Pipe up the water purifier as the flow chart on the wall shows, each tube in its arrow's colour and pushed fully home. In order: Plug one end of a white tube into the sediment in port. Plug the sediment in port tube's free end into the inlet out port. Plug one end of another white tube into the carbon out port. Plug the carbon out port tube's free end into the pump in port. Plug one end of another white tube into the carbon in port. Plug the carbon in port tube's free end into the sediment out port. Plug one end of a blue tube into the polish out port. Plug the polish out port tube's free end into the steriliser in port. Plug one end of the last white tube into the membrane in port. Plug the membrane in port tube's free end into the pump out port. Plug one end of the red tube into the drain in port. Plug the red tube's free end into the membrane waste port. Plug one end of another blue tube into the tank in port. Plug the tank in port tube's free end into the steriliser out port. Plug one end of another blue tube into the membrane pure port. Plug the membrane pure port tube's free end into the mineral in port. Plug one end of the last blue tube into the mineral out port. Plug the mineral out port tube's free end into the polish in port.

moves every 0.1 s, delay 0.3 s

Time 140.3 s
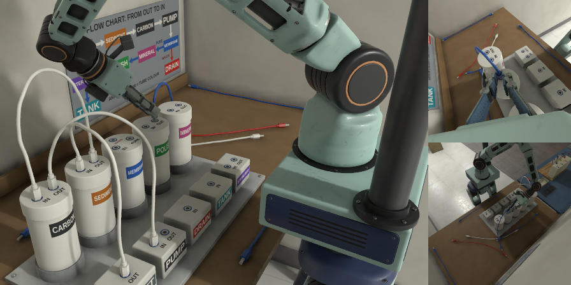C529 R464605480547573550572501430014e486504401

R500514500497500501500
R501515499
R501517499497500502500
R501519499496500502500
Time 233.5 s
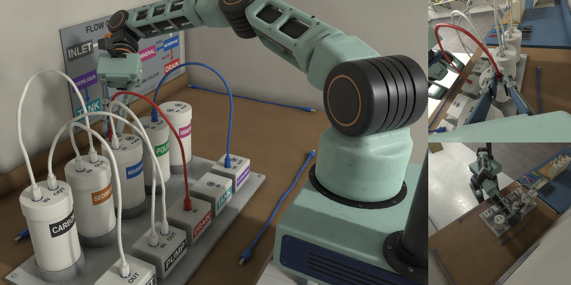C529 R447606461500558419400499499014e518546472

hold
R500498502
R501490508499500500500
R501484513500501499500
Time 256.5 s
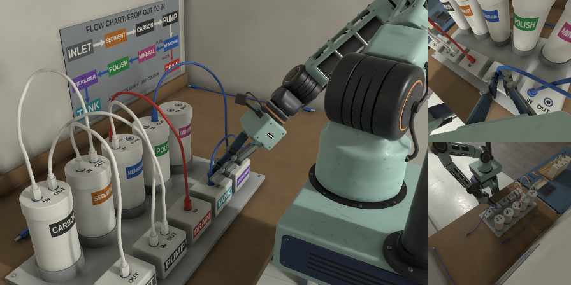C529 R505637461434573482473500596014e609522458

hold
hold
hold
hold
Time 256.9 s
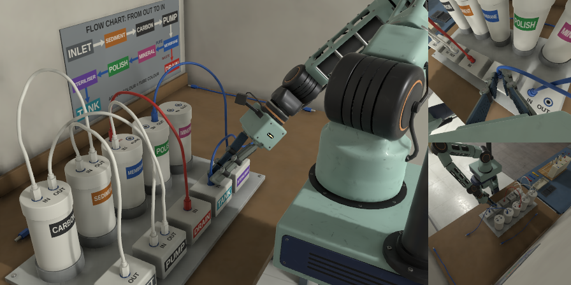C529 R505637461434573482473500596014e609522458

hold
hold
hold
hold
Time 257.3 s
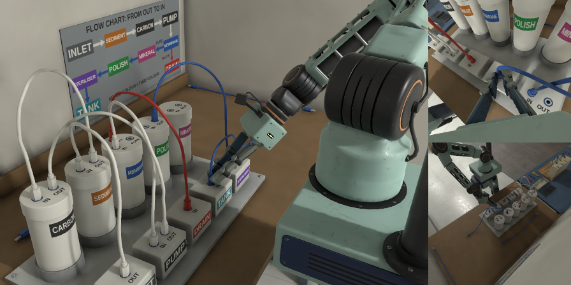C529 R505637461434573482473500596014e609522458

hold
hold
hold
hold
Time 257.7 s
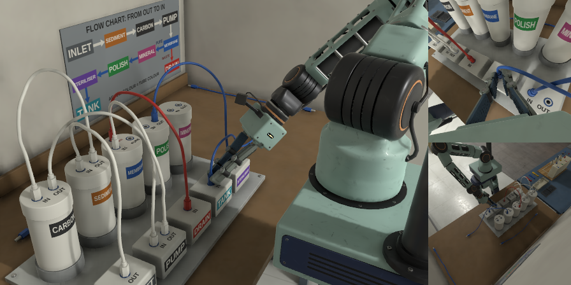C529 R505637461434573482473500596014e609522458

hold
hold
hold
hold
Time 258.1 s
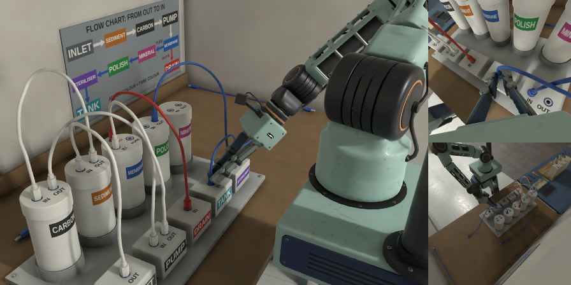C529 R505637461434573482473500596014e609522458

hold
hold
hold
hold
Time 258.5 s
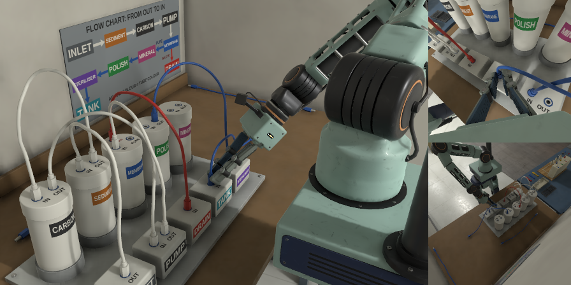C529 R505637461434573482473500596014e609522458

hold
R500500500500500500500
hold
hold
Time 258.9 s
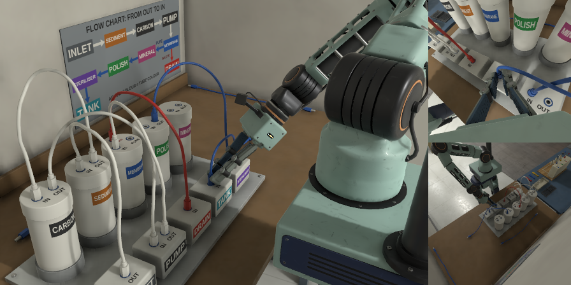C529 R505637461434573482473500596014e609522458

hold
hold
R500500500500500500512
hold
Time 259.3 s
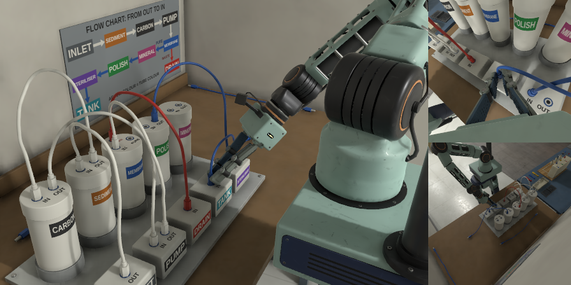C529 R505637461434573482473499596014e609522458

hold
hold
R503496501
R509487502
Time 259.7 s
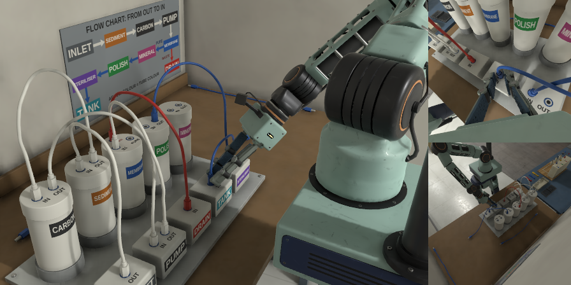C529 R505637461434573482473500596027e608522458

R516483504500498498500
R524487508502495492500
R532493514505492486500
R539497521507489481500
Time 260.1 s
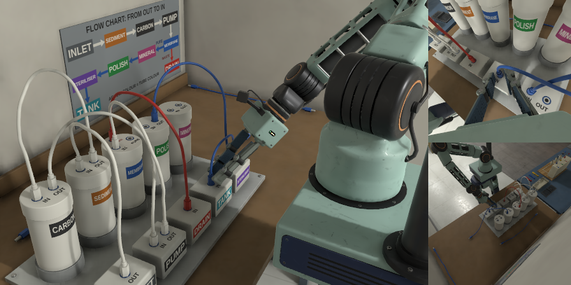C529 R507635462434573482473500596026e610520456

R543499530508488479500
R538501539510489478500
R532503546512489477500
R525505552513489477500
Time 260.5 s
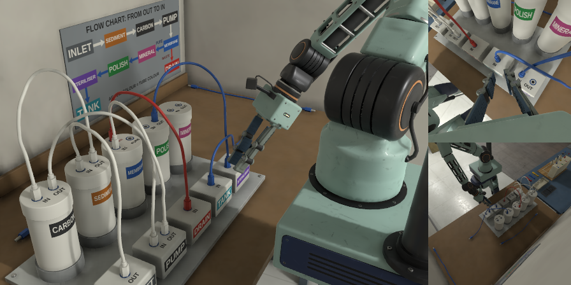C529 R518631466447583480464499593026e601504450

R518507555513489478500
R513510557513490480500
R508511558514491481500
R506513560515491481500
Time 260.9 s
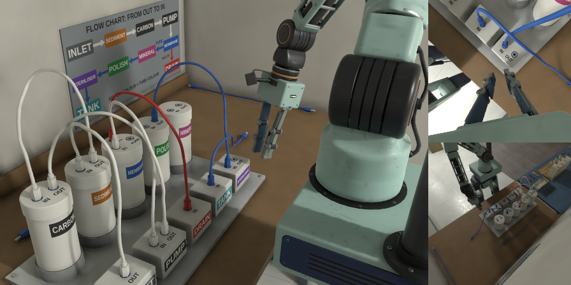C529 R534632486483598490448500585026e581495451

R503514558516491482500
R502515560516491483500e449523516
R501515556516492484500e453527514
R501515552515492486500e454528511
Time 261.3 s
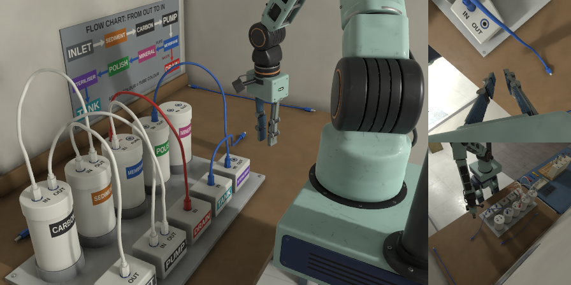C529 R539636510511599508436501577026e560499459

R500513542514493488500e456526506
R500511530513494489500
R500512517510495492500
R499515508
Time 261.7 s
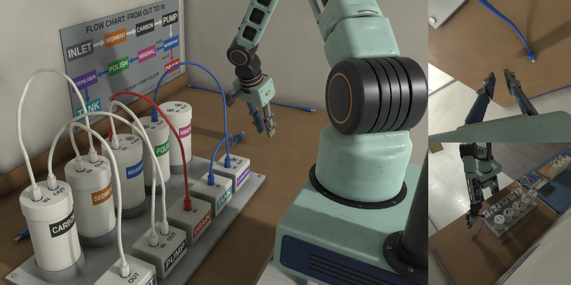C529 R540641532529591528429501570026e541510465

R500516502
R500511500
hold
hold
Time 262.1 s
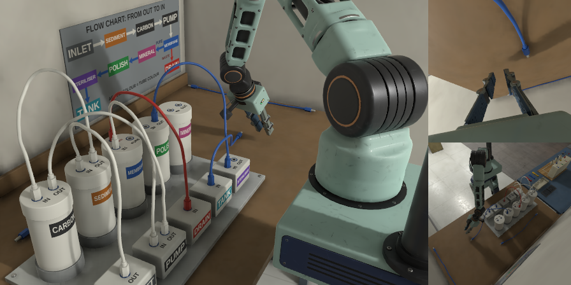C529 R540647543538581544424500565026e528518466

hold
hold
hold
hold
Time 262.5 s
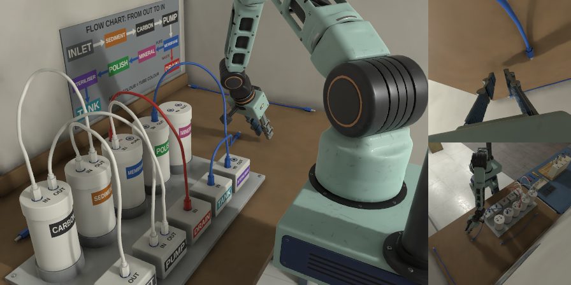C529 R540649543538581545424500565026e527520466

hold
hold
hold
hold
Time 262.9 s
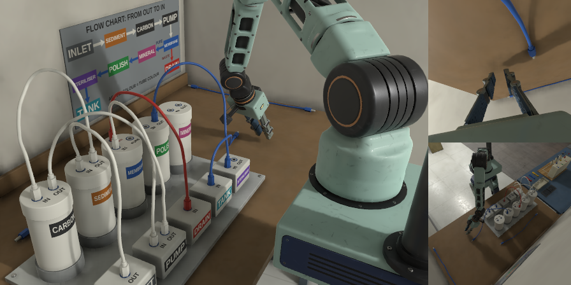C529 R540649543538581545424500564026e527520466

hold
hold
R489500503498500501500
R478501505496500503500
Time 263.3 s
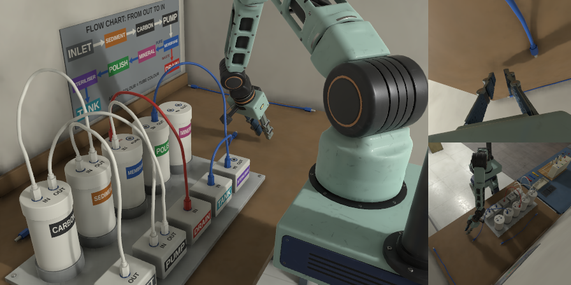C529 R540650543538581545424500564026e527520466

R475501506496500504500
R478500506496500503500
R486500504498500502500
R493500502
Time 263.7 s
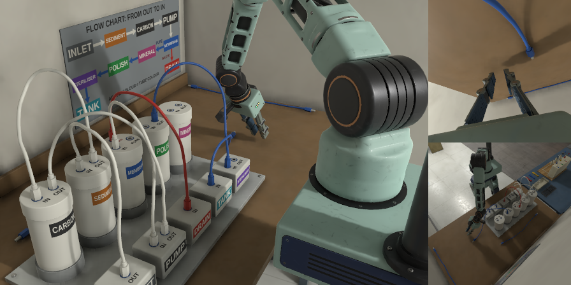C529 R536649544536583543423500564026e529521468

hold
hold
hold
hold
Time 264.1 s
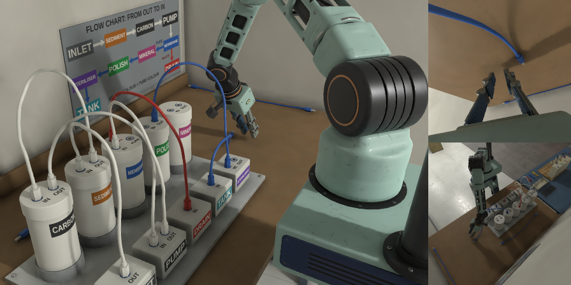C529 R529650546534586539424500565026e530523469

hold
hold
hold
hold
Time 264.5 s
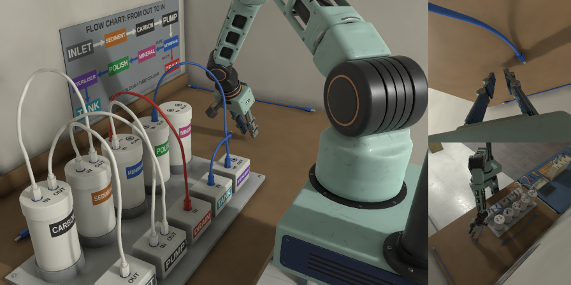C529 R529650546533586540423500564026e530522469

hold
hold
hold
hold
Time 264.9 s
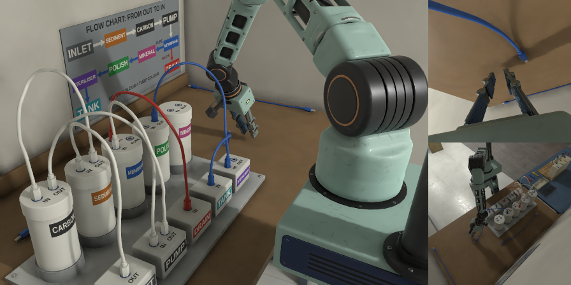C529 R529650546533586540423500564026e530522469

hold
R492500502502494499500
R484501504503488498500
R480500505504485498500
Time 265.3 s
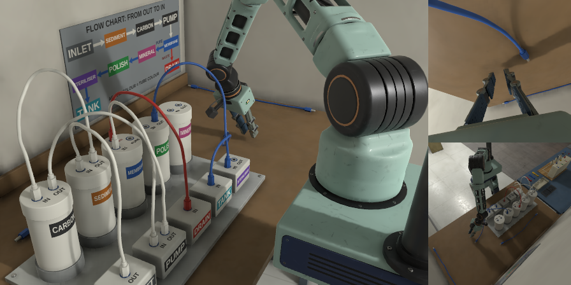C529 R529650546533586540423500564026e530522469

R481500505505485498500
R482500505505485498500
R481500504504485498500e483500491
R482500504504485497500e483502491
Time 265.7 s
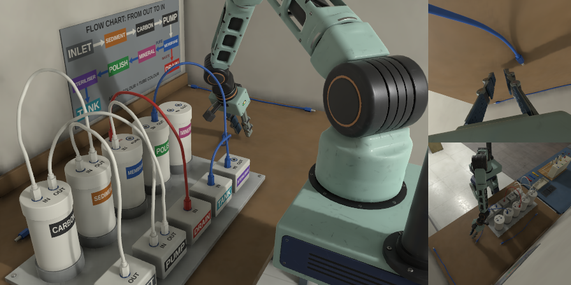C529 R523650548529583547415500553026e526522467

R484501504504486498500
R489501502503492499500
R496500501
hold
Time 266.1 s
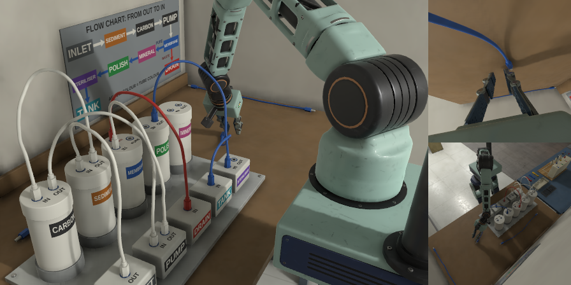C529 R515650550520579558405500532026e517522463

hold
R500500500
hold
hold
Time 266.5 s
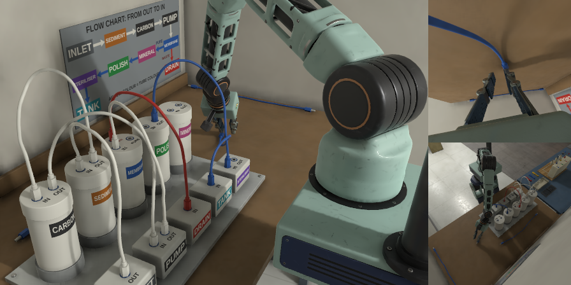C529 R512650551516577562403500525026e515523462

hold
hold
hold
hold
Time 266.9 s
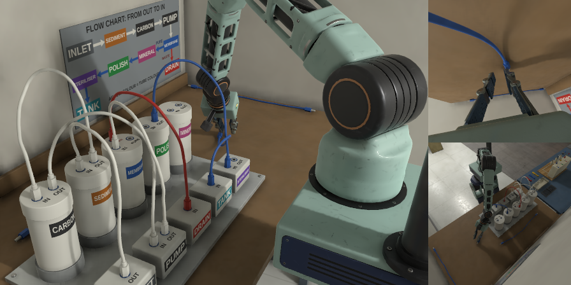C529 R512650551516577562403500525026e515523462

hold
hold
hold
hold
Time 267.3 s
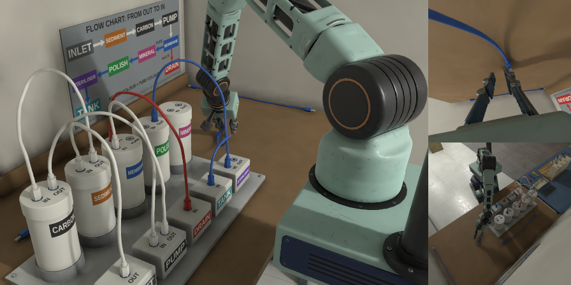C529 R512650551516577562403500525026e515523462

R492499501496500501500
R483499501492500502500
R479499501490499503500
R483499500490499502500
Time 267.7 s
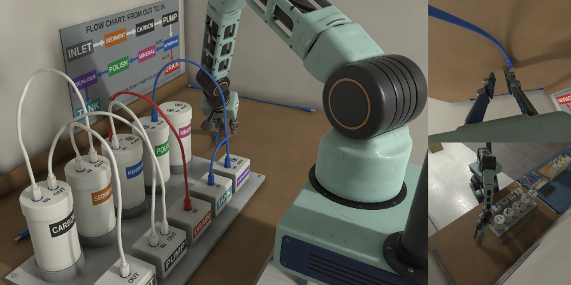C529 R512650551516577562403500525026e515523462

R489499501
R494500500498500501500
hold
hold
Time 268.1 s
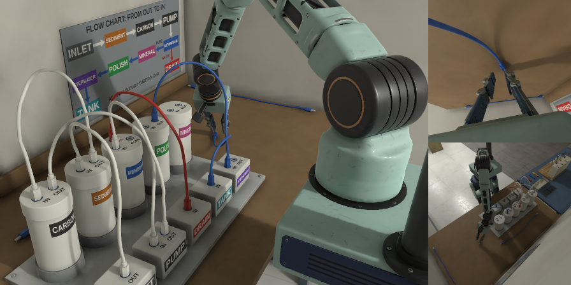C529 R505649551514585551403501525026e524523467

hold
hold
hold
hold
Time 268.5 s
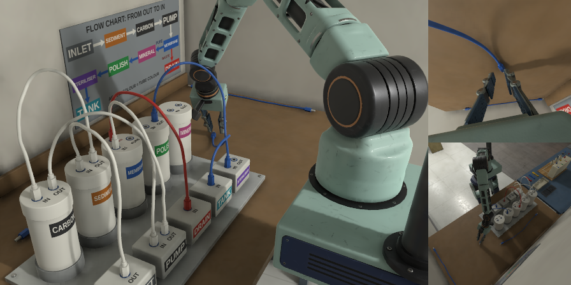C529 R503649551513586549403500525026e525524468

hold
hold
hold
hold
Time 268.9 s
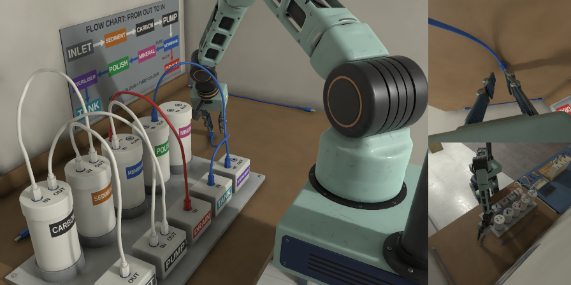C529 R504649551513586549403500525026e525524468

hold
hold
hold
hold
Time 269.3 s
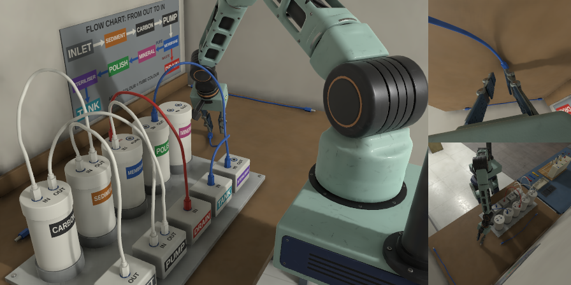C529 R504649551513586550403500525026e525524468

R497501499501496500496
R495501498501492500500
R493501497501490500500
R493501498501490500500
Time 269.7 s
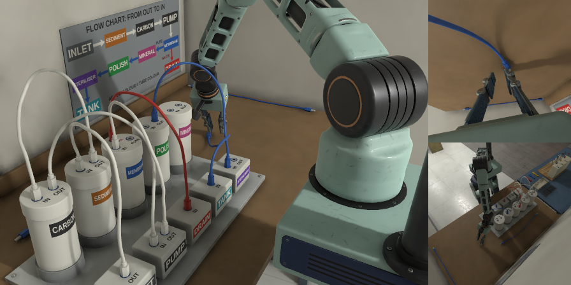C529 R504649551513586549403500525026e525524468

R494502497501490500500
R494502498501491500500
R496507498501494500500
R499511500
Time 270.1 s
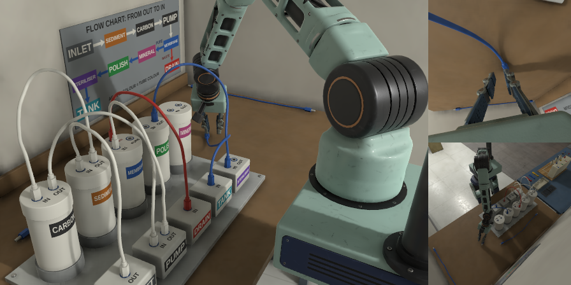C529 R501650550506585552401500512022e523522466

R501513499
R502515499499501499478
R502516499
hold
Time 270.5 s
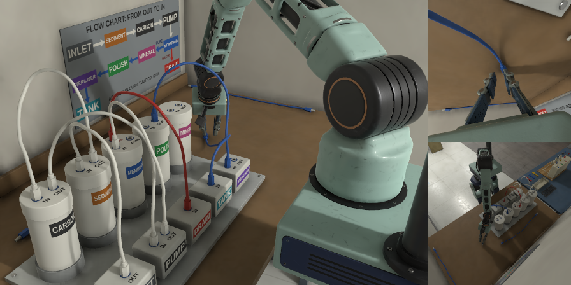C529 R499651549501584554400499503022e519523464

hold
hold
hold
hold
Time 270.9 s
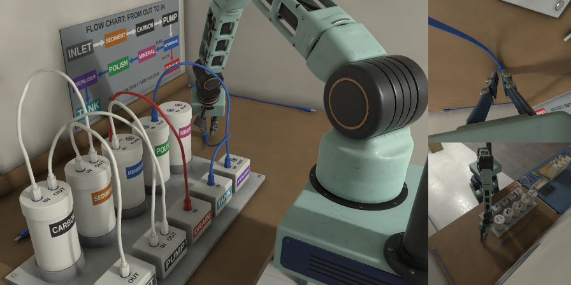C529 R497651550500584555400498502006e518523464

hold
hold
hold
R500502501500500500500
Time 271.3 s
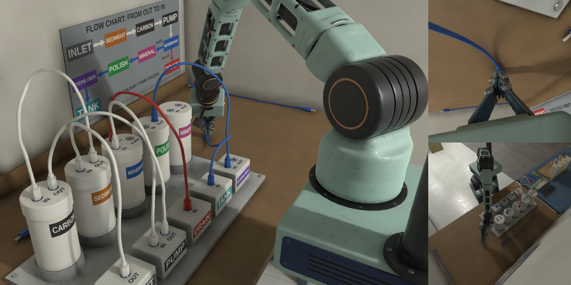C529 R497652550500584555400498502000e518524464

hold
hold
hold
R500500500500500500500
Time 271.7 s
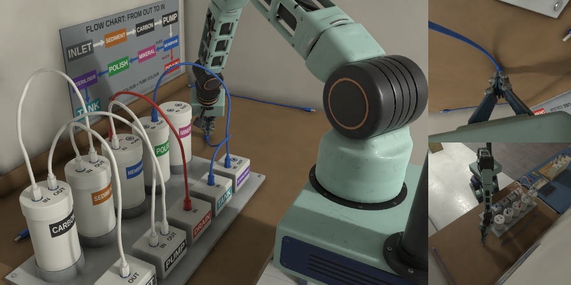C529 R497651550499583555400498502000e517523463

hold
hold
hold
hold
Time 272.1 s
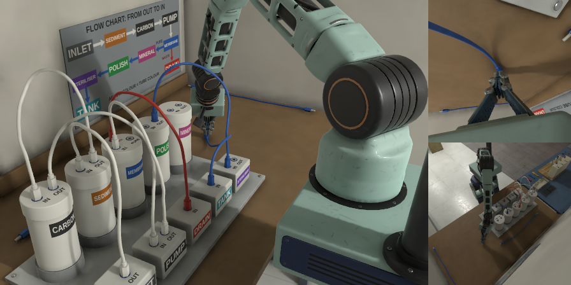C529 R497651550499583555400498502000e517523463

R500501501500500500520
hold
R500501500
hold
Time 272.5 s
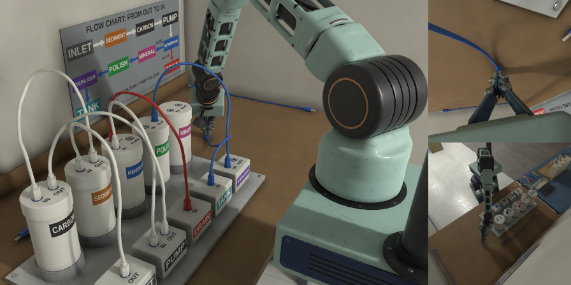C529 R497651550499583555400498502000e517523463

hold
hold
R502500500500500499500
R507502499499501498500
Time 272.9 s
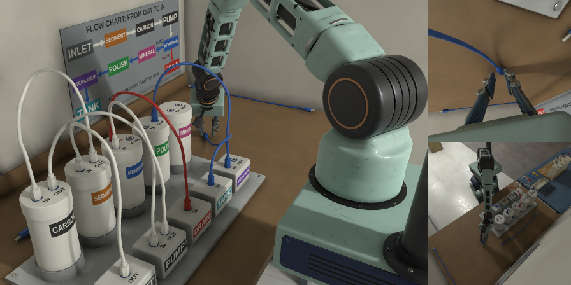C529 R497652550499583555400498502026e517523463

R508501498498501498500
R504496498
R500493499
R499495500
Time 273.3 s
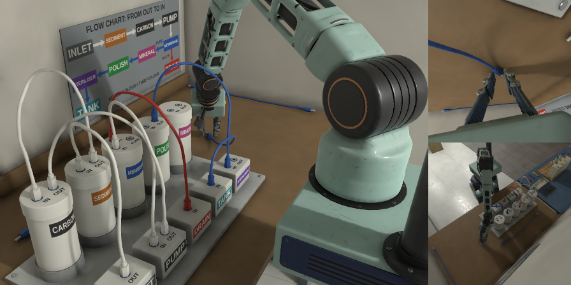C529 R498652550501584554400500503026e518524464

hold
hold
hold
R500500500
